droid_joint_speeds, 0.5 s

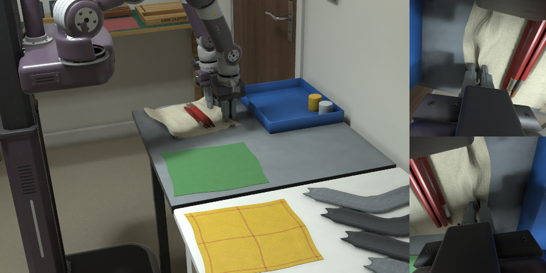R joints -18 68 15 72 9 24 -89, 494 -36 14, -1 7 -100, 99 15 0, 11. L joints -12 58 29 74 12 18 -81, 474 85 14, 2 -7 -100, -99 -15 -1, 11. Torso joints 802. Base. Camera 21 -1671 766, 21 88 -43, 97 -25 -5

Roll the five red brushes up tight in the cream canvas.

[0.00, -0.04, 0.03, 0.05, 0.04, -0.05, -0.04, 0.91, -0.01, -0.02, 0.02, 0.03, 0.01, -0.03, 0.00, 1.00, 0.000, 0.000, 0.000, 0.000]
